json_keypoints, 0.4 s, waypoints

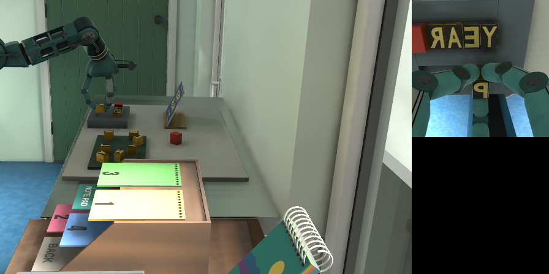R 359 271 73, 5 0 -100, -13 -99 0, 19, tips 0 -10 152, 9 5 153, -28 16 152. Camera 1122 -1120 517, -28 90 -33, 95 31 5
{"arm": {"points": [353.3, 271.1, 192.6, 362.0, 290.0, 72.8, 357.0, 251.2, 72.7], "thumb": [0.0, -10.5, 151.8], "index": [9.3, 5.3, 152.7], "middle": [-28.0, 16.2, 151.9]}}

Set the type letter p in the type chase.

{"arm": {"points": [337.2, 258.6, 183.0, 360.5, 277.2, 66.1, 357.6, 252.8, 64.2], "thumb": [0.0, -6.5, 149.8], "index": [4.2, 2.6, 150.0], "middle": [-13.4, 7.4, 145.8]}}
